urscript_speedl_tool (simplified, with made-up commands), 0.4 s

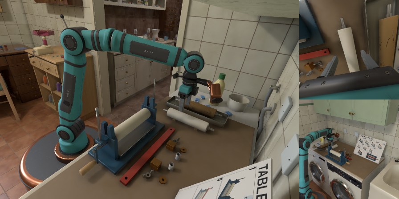R 203 402 669, 0 100 0, 57 0 82, 70. Base. Camera 510, 3 49 87, 100 -7 0

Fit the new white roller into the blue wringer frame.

speedl(in_tool([-0.014, 0.002, 0.119, 0.00, 0.00, 0.00]), a=5)
rq_move(92)
set_base([0.000, 0.000, 0.000])
